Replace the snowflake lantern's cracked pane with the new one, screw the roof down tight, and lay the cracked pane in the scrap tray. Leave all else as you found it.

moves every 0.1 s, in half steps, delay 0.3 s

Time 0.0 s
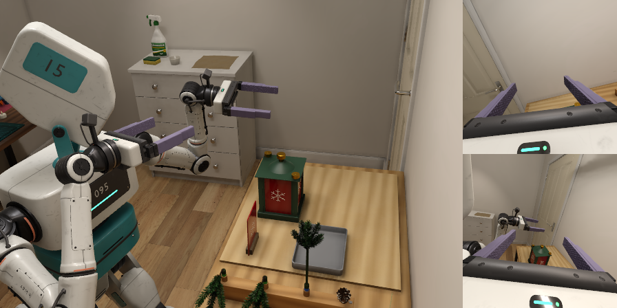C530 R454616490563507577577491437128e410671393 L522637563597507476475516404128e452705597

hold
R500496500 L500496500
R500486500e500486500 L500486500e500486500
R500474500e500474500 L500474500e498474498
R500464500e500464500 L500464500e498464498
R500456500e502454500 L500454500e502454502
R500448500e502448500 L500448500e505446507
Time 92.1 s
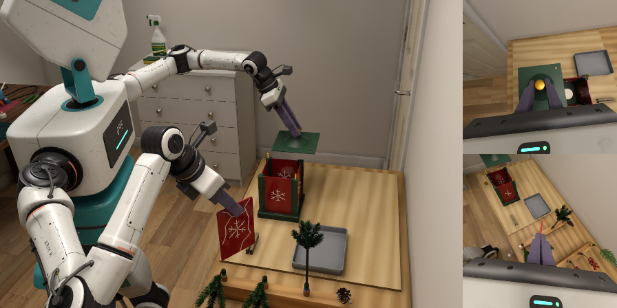C530 R491648444545584531558499418002e429635371 L539669568549587488475500403027e446617620

hold
hold
L500500500
L497500495
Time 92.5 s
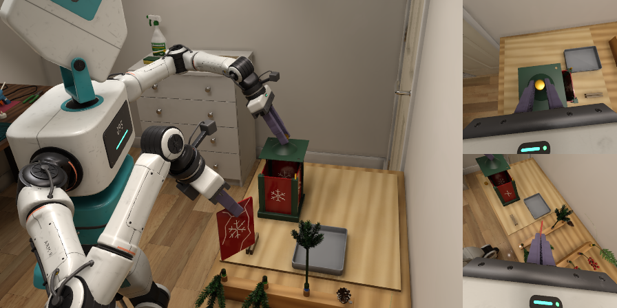C530 R491648444545584531558499418002e429635371 L530669560548587487474500403027e445617621

L491500477
L486500456
L483500447
L483500451e521492483
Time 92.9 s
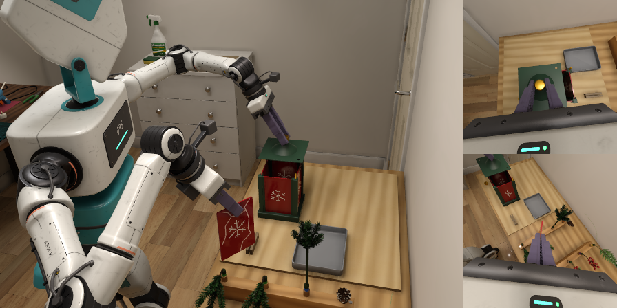C530 R491648444545584531558499418002e429635371 L530670559548587487475500403027e445617621

L489504466e514492488
L494508483
L497512493
L498512498
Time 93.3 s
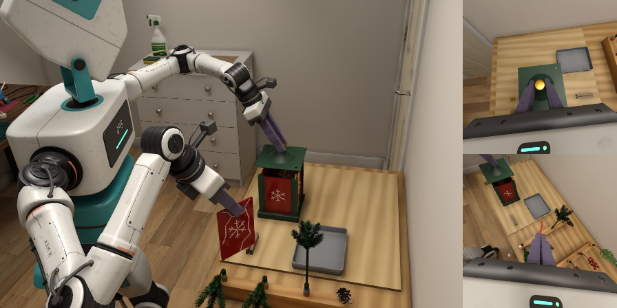C530 R491648444545584531558499418002e429635371 L527670548548587487474500403027e449616618

L500512500
L500512502
L500508502
hold
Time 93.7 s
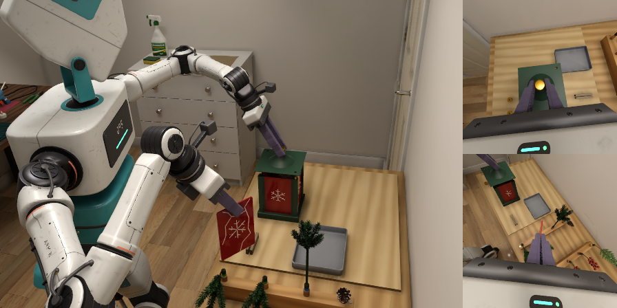C530 R491648444545584531558499418002e429635371 L526673547548587487474500403027e450617617

hold
hold
L500510500
L500520500
L500518500500500498500
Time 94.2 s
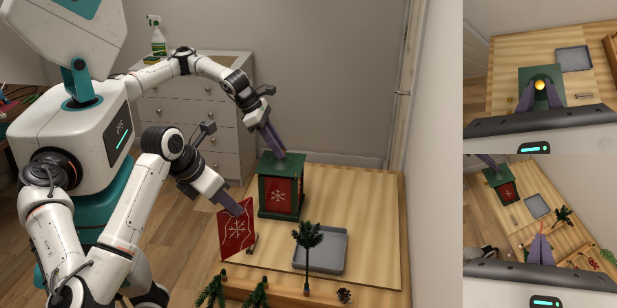C530 R491648444545584531558499418002e429635371 L526675547548587487474500403027e450618617

L500512500500500498525
hold
hold
hold
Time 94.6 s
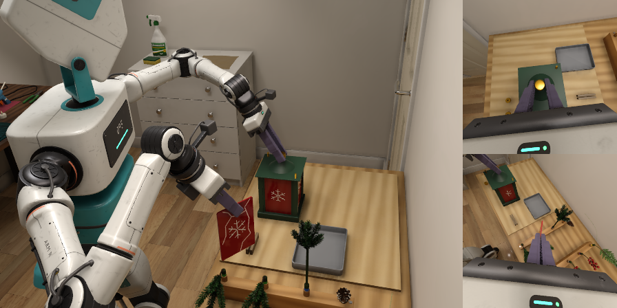C530 R491648444545584531558499418002e429635371 L527678547549586487474500403027e450619617

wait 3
R500500500
hold
hold
L485474504
L472446512500500502492
L471440532501496510500
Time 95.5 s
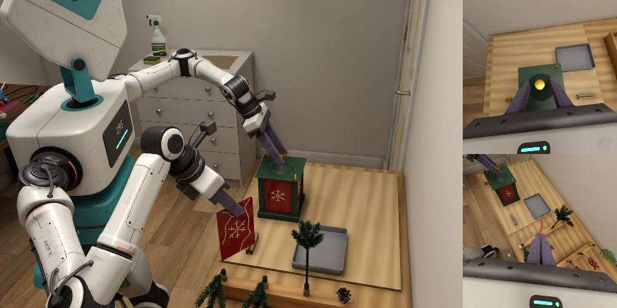C530 R491648444545584531558499418002e429635371 L527679547549586487474500403052e450619617

L482452558503492521500
L506476588505488533500
L525500611506486541500e516480484
L531516611508486544500e530484472
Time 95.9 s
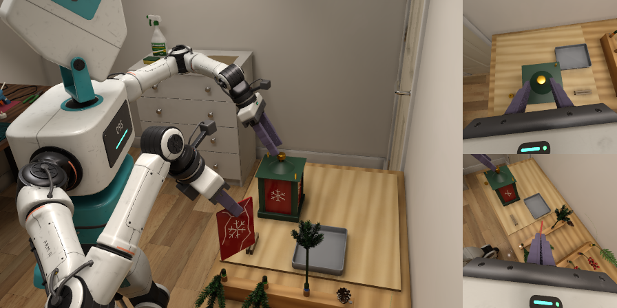C530 R491648444545584531558499418002e429635371 L522669551546588488476500403052e447616619

L528526603509486540500
L520548586508486531500
L516568571507484523500
L513590550506484513500
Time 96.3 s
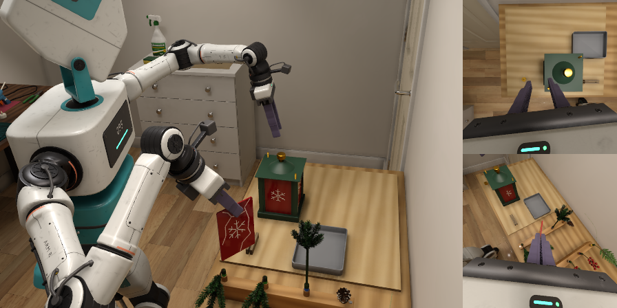C530 R491648444545584531558499418002e429635371 L525668573520598494486497401044e450612617

L510610532505484507500
L505622521504486503500
L502620514502486498500
L501596510500488498500
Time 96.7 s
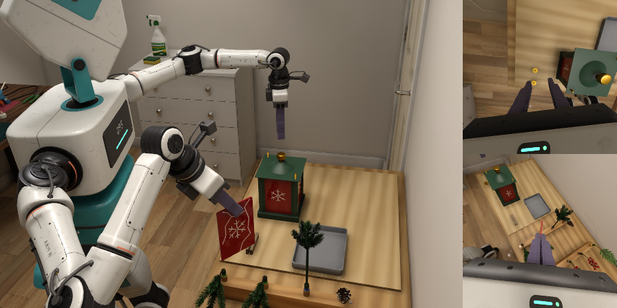C530 R491648444545584531558499418002e429635371 L529682588501600499497499400044e456617611

L501566506500492498500
L501534504
L502510502
hold
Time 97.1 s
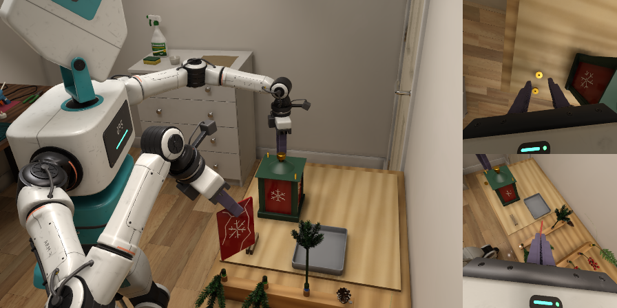C530 R491648444545584531558499418002e429635371 L529707592499600500508500400044e458627609

hold
L500524500
L500548500500498500500
L500556500
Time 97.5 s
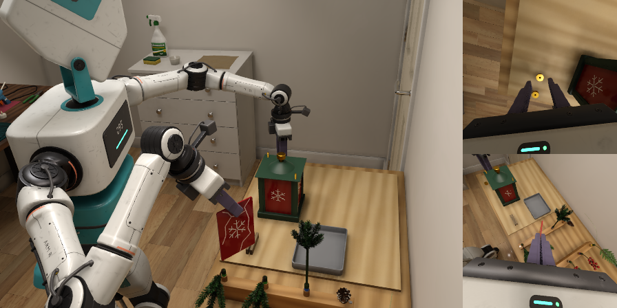C530 R491648444545584531558499418002e429635371 L530711593500600500509500400044e458629609

L500552498
L500540500500500498500
L500526500
L500514500
